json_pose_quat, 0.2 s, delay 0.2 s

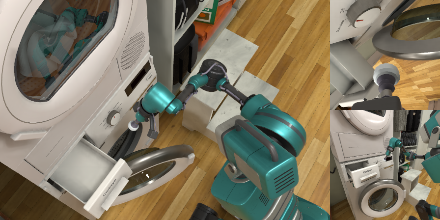R 506 47 834, 27 41 -87, -45 -75 -49, 0. Camera 168 354 2008, 22 -32 -92, -82 -57 0
{"arm": {"position": [0.506, 0.047, 0.834], "rotation": [0.242, -0.931, 0.261, -0.078], "gripper": 0.000}}

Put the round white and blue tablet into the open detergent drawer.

{"arm": {"position": [0.517, 0.143, 0.862], "rotation": [0.270, -0.916, 0.283, -0.084]}}
